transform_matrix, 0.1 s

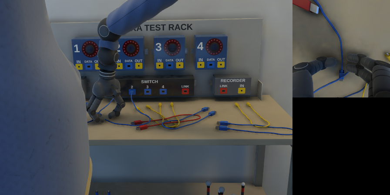R 788 -190 805, 11 10 -99, -51 86 3, 25, tips 0 -25 159, 15 23 160, -15 23 159. Camera -501 -284 1294, 95 -5 -30, -6 -100 -3
matrix: -0.853 -0.510 0.112 0.788 -0.500 0.860 0.103 -0.190 -0.149 0.032 -0.988 0.805; gripper: 0.025; thumb: 0.000 -0.025 0.159; index: 0.015 0.023 0.160; middle: -0.015 0.023 0.159

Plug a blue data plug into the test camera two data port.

matrix: -0.853 -0.510 0.113 0.798 -0.500 0.860 0.103 -0.181 -0.150 0.032 -0.988 0.805; gripper: 0.026; index: 0.015 0.024 0.160; middle: -0.015 0.023 0.160
